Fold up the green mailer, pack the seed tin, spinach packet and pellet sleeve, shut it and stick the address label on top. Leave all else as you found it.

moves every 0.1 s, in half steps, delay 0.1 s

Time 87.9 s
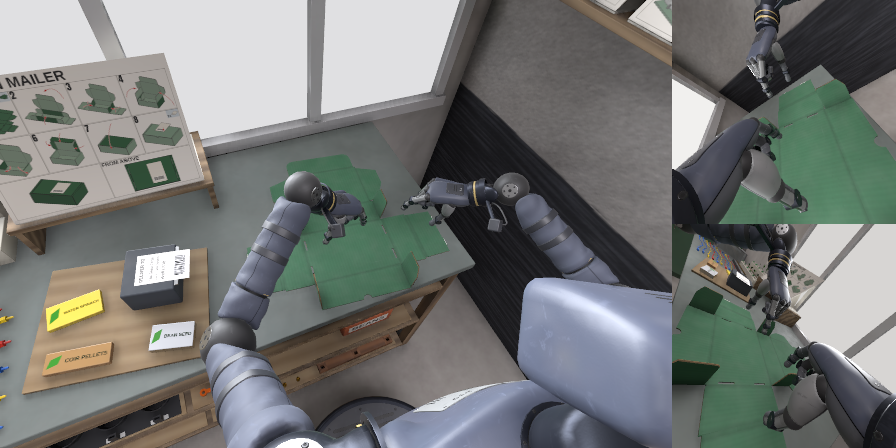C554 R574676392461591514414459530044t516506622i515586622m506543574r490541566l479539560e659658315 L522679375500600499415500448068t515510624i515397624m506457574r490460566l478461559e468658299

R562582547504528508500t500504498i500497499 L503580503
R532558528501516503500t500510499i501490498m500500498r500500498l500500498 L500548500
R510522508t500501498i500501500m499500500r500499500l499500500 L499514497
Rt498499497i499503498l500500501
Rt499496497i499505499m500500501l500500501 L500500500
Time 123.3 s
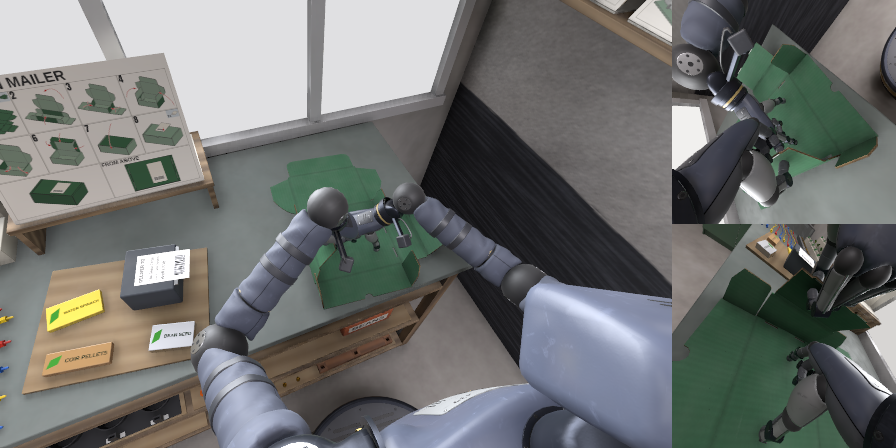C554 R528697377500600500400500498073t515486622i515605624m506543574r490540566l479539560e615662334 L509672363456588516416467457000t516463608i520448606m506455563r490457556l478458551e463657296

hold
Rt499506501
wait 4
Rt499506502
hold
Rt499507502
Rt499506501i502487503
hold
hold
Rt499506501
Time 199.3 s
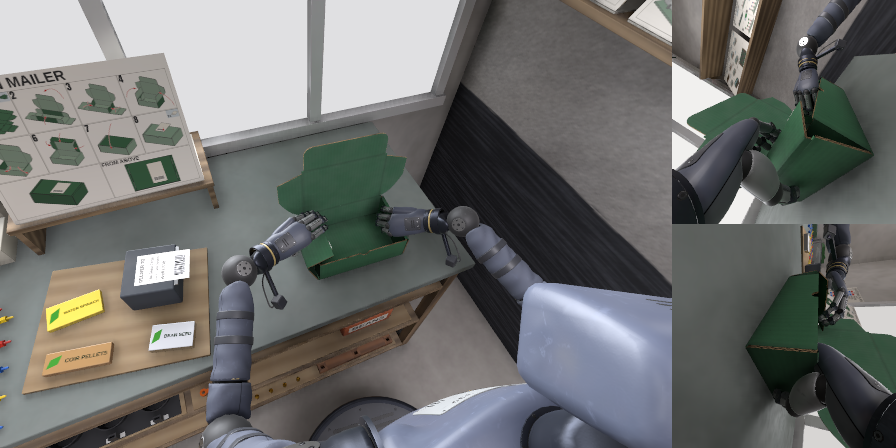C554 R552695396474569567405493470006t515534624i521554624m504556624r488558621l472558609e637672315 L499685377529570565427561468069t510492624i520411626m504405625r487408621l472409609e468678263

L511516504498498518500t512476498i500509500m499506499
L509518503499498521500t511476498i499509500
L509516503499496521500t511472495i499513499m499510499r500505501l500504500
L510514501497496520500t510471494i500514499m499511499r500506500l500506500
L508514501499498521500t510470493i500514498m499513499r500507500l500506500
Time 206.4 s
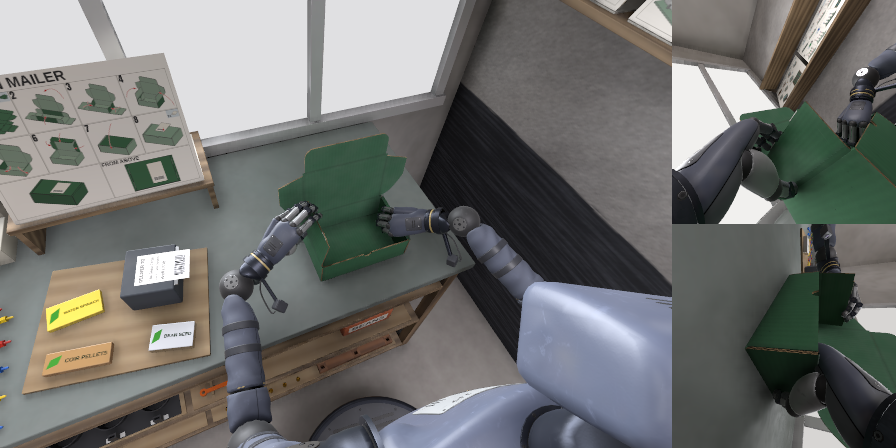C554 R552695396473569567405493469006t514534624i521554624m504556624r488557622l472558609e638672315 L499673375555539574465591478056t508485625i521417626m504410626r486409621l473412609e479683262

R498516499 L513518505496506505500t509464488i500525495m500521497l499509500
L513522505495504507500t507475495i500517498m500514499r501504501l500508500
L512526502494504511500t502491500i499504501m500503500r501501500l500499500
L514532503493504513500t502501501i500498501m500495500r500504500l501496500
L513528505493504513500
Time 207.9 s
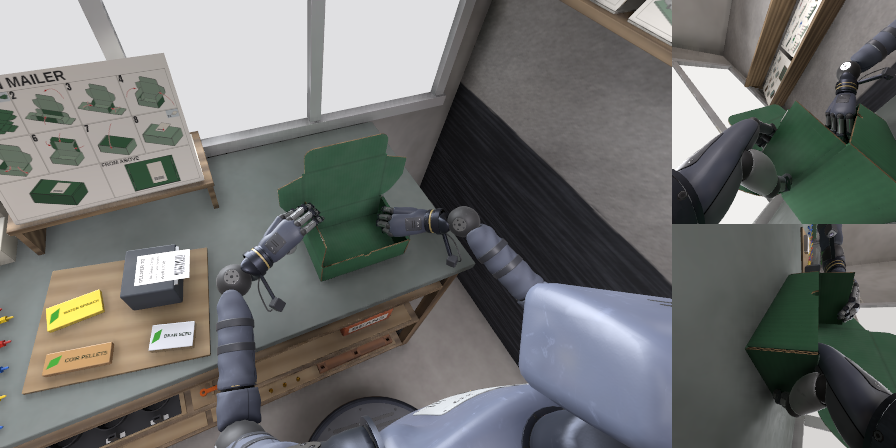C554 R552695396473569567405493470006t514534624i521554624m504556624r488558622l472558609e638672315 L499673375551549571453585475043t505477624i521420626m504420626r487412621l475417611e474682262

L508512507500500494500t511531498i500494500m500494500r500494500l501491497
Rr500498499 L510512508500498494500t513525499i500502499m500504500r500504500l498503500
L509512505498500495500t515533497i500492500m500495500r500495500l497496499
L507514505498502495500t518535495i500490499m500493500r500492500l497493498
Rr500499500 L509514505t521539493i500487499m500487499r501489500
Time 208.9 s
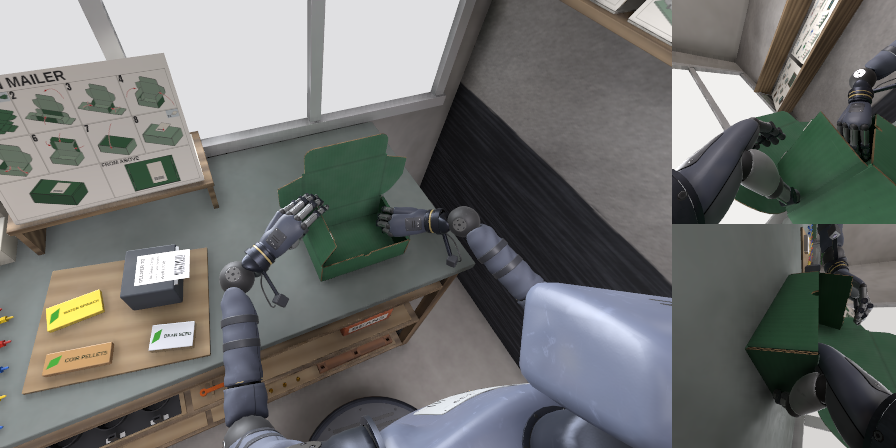C554 R552695396473569567405493470006t514534624i521554624m504556624r488558622l472558609e638672315 L501668377554542573459589479079t508498625i521403625m504404625r488400622l472403606e477682263

L508524501t524535487m500496500r500498500l500497498
L508524501t525534486i500498500m500497500
hold
Lt525533486
Lt526532485
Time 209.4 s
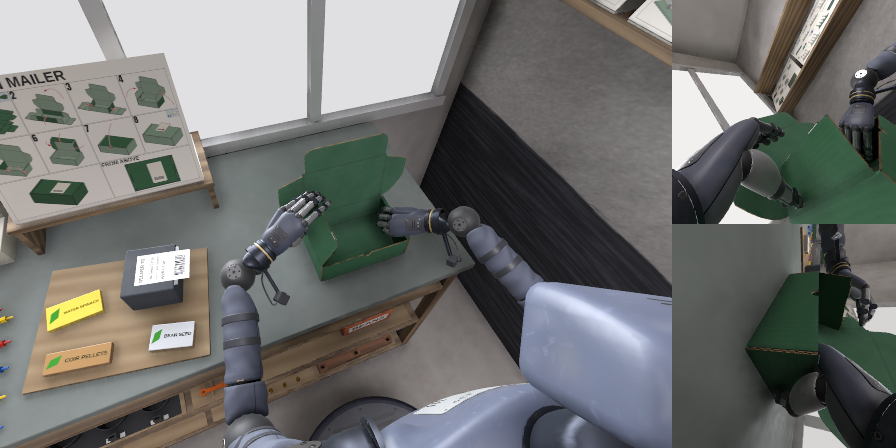C554 R552695396473569567405493469006t514534624i521554624m504556624r488557621l472558609e638672315 L501667377554542573459589480090t511503625i521398625m504398625r487397622l473402605e477682264

Lt527532485
Rt503514496 L505530498491502495500t516519494i500502500r500502500l499498499
L496530494492502493500t507503500i500503501m500501500
L488530492495504490500t505493501i500506501m500504500r500506500l500501501
L487530493496504486500t505483502i500512503m500507501
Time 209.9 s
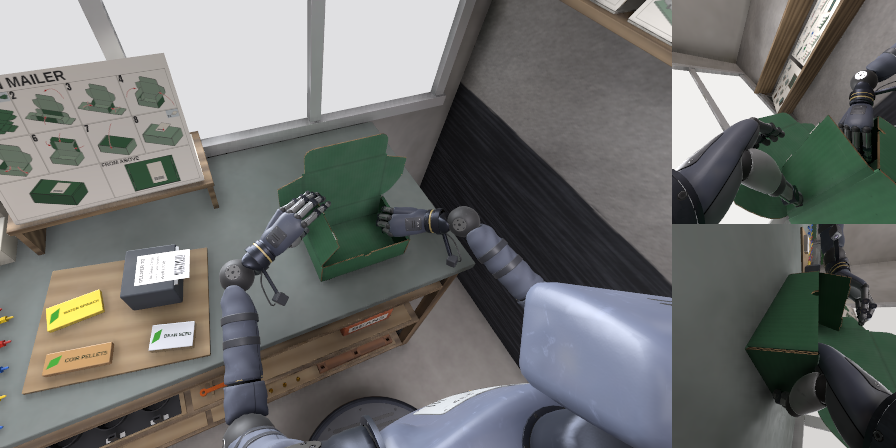C554 R552695396473569567405493469006t514534624i521554624m504556624r488557621l472558609e638672315 L500668376556541572461590480082t510496626i521400626m504398625r487399622l472402606e477682264

L492528497499504485500t505482500i499513502m500507500e509502499
L502526501500504487500t506475498i499516502m500509501e506500502
L511520506501504490500t506481498m500506500e504498506
Rr500499500 L514516507503504492500t507485498e504498506
L513516505502504494500t509519498i501498497m500508499r500513500l500511503e502500505
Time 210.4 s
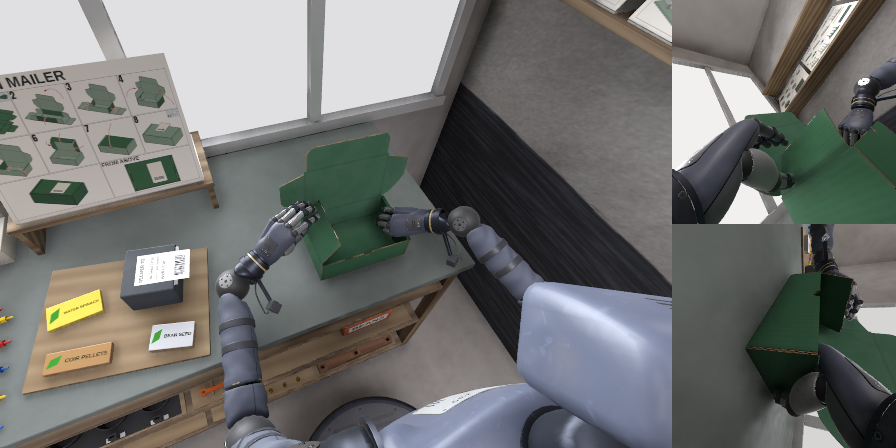C554 R553695397473569567405493469006t515534624i521554624m504556624r488557621l472558609e638672315 L498673375561533572470594483041t507470625i520420629m504410626r487403622l473403606e478682264

R494516498t502514496 L511516504500502494500t510534498i501490497m500500499r500506500l500505502e505502504
Rr500499499 L511514504499502496500t513529497i501495497m500506499r500510500l500509502
Rr500498499 L509518503499502497500t514529497i500496498m500499500r500501500l500501501
L508524503t511517500m500503500r500503500l500503501
Rr500499500 L508526501t508510503i500499500m500500501l500501500
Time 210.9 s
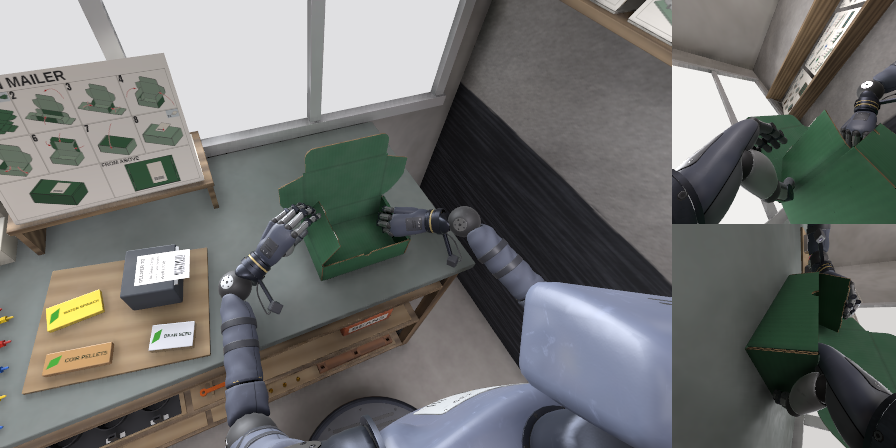C554 R553695396473569567405493470006t514534624i521554624m504556624r487557621l472558609e638672315 L498673375563529572473595486054t508483621i521414625m504414625r488414622l472411609e478682265

L506528500t507501503i500503500m500502500r500504500l500504500
L508526503495504502500t507501503i500505500m500503500
L509522505494504504500t507501502i500507500m500505499r500505500l500504500
L509520503494502506500t507506502i500504500r500505500l500505500
L511518504494500506500t507511503i500504500m500503500l500503500
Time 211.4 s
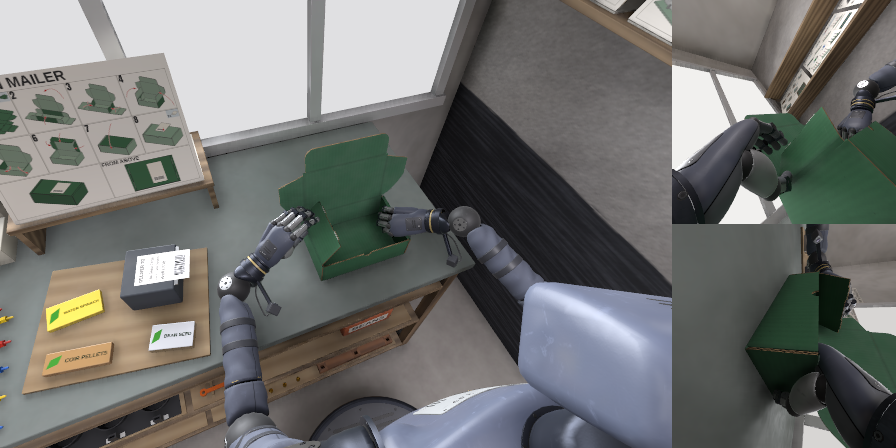C554 R553695396473569567405493470006t514534624i521554624m504556624r487557621l472558609e638672315 L498675375563531571471594485037t508471621i521419625m504419625r488419622l472417609e477682264

L511518504492500510500t508514503i500503500m500503500l500502500
L513518505491502514500t508512504i500503500m500503501r500502500l500502500
L513520505490500518500t508514504i500502500m500503500
L518522504489498524500t509518504
L520524505488498528500t511521504m500501500
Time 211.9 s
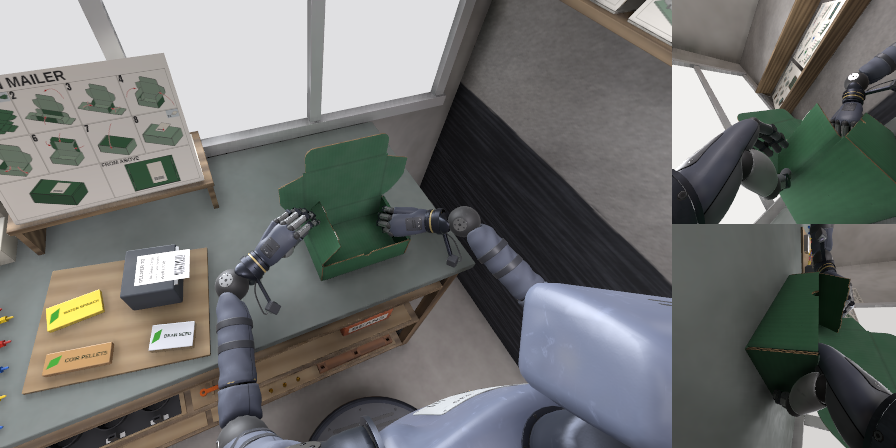C554 R553695396473569567405493470006t514534624i521553624m504556624r487557621l472558609e638672315 L498676375558541571461590480031t508468621i521423625m504423625r488423622l472421609e474681263

L517526506486498527500t513525504
L513526505490500518500t515528504
Rr500498499l500499500 Lt517531504
Lt519533503
L509530503t520535502
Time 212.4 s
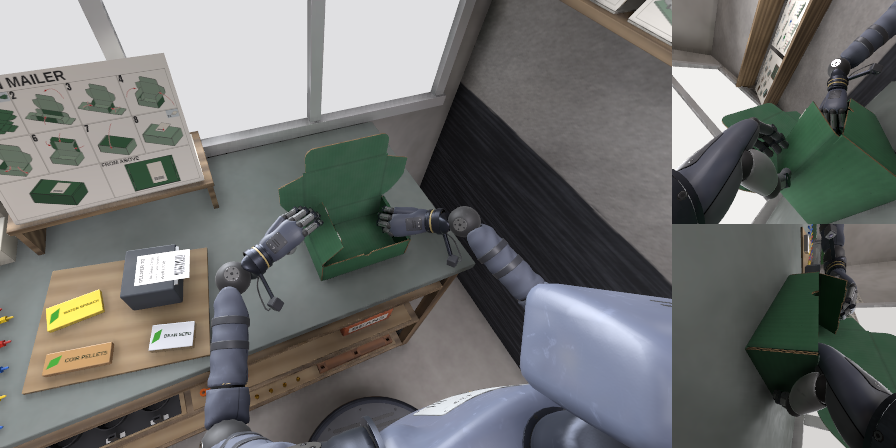C554 R553695396473569567405493470006t514534624i521554624m504556624r487557621l472558609e638672315 L499676375548554570446580475031t509469622i521424625m504424625r488423622l472421609e468679261

Lt522537501
Lt523539500
Rr501499500l500498500 Lt523540499
Lt523541498
Rt503515495 Lt514526502
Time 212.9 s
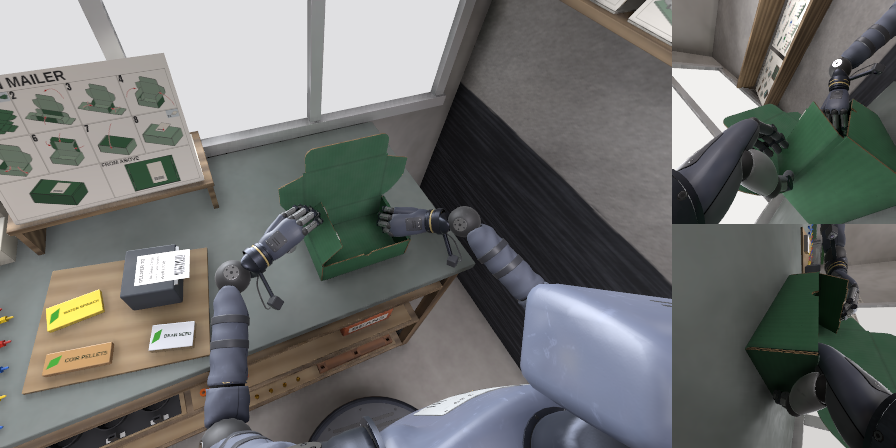C554 R553695396473569567405493470006t514534624i521554624m504556624r488557622l472558610e638672315 L499675376548553570446581476035t511473623i521424625m504424625r488423622l472421609e468679262

Rl501498499 Lt507508502i500504500m500502500
L510538501490502503500t506496499i500508499m500504499r500501500
L507520505485502514500t507489497i500513498m500507498
Rl500499500 L502498505482502526500t508495499i500510498r500504500l500505500
Rt502514496 L499488504482502532500t507501502i500503500m500503500r500503500l500504500
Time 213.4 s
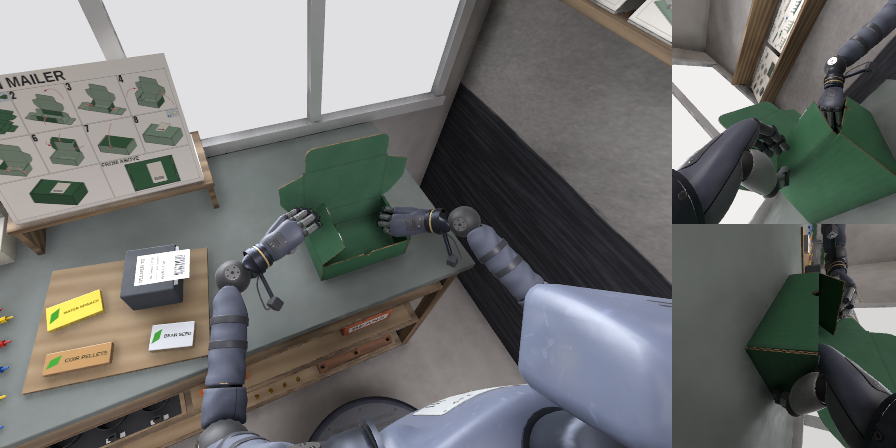C554 R553695396473569567405493469006t514534624i521553624m504556624r488557622l472557609e638672315 L499677375544561566440574471019t510465620i521433624m504429624r488424622l472421609e462676262

Rr500498499 L496490501481502536500t504510503i500494501m500497501r500501500l500501500
L491500497482500540500t501515504i500490502m500495502r500499500l500498500
Rl501498499 L489510496482498540500t500514502i500490501m500495501r500498500
Rr500499499 L488516498482498538500i500493501
L489520500484498533500i501496500
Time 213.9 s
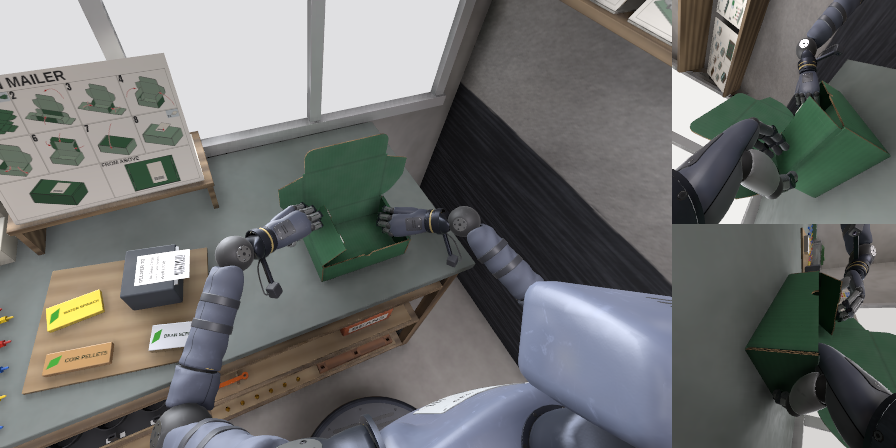C554 R552695396473569567405493469006t514534624i521554624m504556624r488557621l472558610e638672315 L497676374521581555420546461037t515478624i521426625m504426625r488425622l472423609e451667266

Rl500499500 L491522501489500526500i501499500
Rr500499500 L493524502493500514500t500501500
L494524500503500492500i500503500
L496524501514500473500i500504500
Rl500498499 L496522501520500462500i500505500
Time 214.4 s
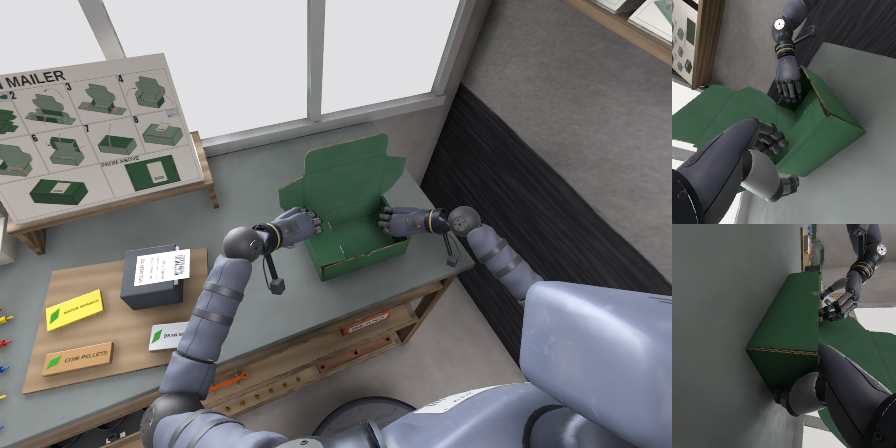C554 R552695396473569567405493469006t514534624i521554624m504556624r488558622l472558610e638672315 L494681373510586550415534459044t515481624i521420625m504425625r488424622l472423609e449666266

L499518502520498461500i501506500
L504512506518498468500i501506500
Rl500499500 L508506507512498477500
L514500509507500486500i500505500
L518498510503500491500
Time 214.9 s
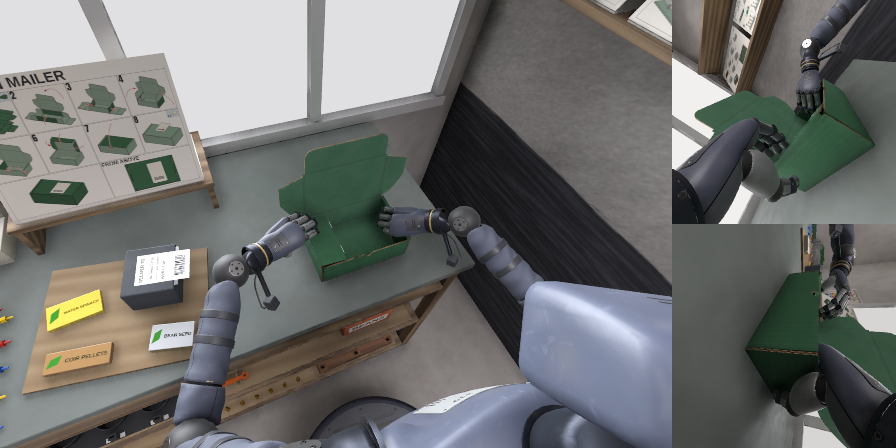C554 R552695396473569567405493469006t514534624i521554624m504556624r488558622l472558609e638672315 L496683374532571563430563466042t515481624i521425626m504425625r488424622l472423609e457673261

L518498510504498495500
L518500509
L514502509501498503500i501500500
L510502508499498504500i501499500
L506502506i500498500
